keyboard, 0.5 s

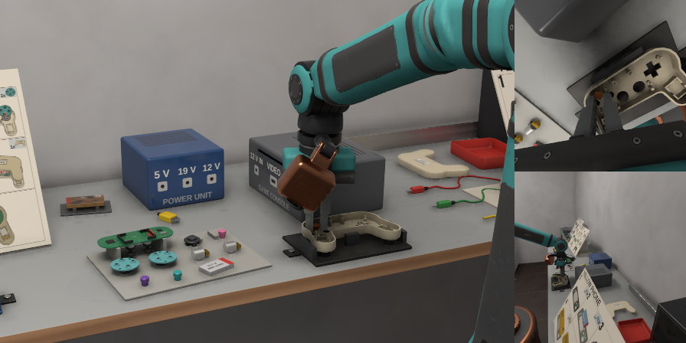R 99 504 1245, 0 100 0, 100 0 5, 12. Camera 542, 0 32 95, 100 -1 0

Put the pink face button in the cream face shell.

> d1 r1 s2 z3
